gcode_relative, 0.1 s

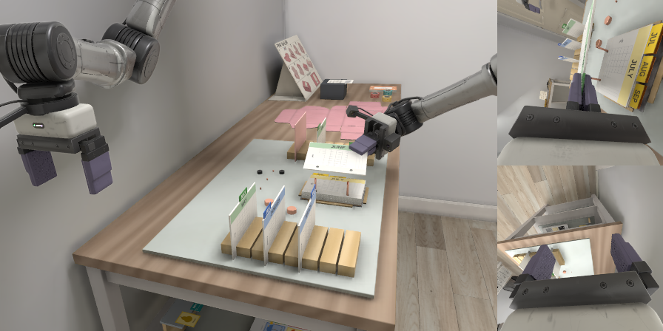R 580 -222 1005, 0 0 -100, 0 -100 0, 94. L 93 139 888, 80 -55 -24, -31 -5 -95, 3. Base. Camera 949 199 1224, -85 -34 -40, -34 94 -6

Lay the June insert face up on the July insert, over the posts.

T2 G91 G1 X-0.8 Y-0.7 Z-5.5 A0.5 B-0.5 C-0.8 S0.0
